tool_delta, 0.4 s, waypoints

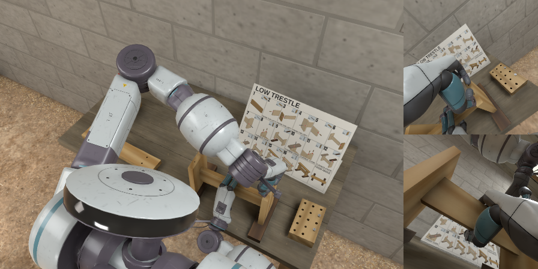R 82 1120 717, 50 17 85, 9 -98 15, 26, tips 22 27 150, 30 81 151, 6 66 150. L 184 1012 609, 1 100 -1, -65 -1 -76, 5, tips 24 -41 131, 26 -78 135, 9 -54 93. Base. Camera 1222, -3 77 64, 100 4 0

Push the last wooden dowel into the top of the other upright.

R500498502500499499505t500497499i500504500m500505501 L499497520501499500509t503508510i500499500m500500500
